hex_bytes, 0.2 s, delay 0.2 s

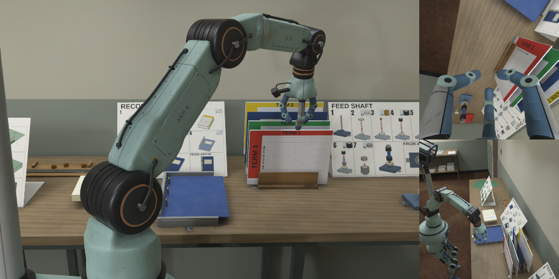R 270 370 1199, 2 98 21, 7 -21 97, 36, tips 0 -26 147, 22 13 146, -22 13 146. Base. Camera 683, 0 34 94, 100 -1 0

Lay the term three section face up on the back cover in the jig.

800800800800800800BE580080080080080080080080080093B76B840
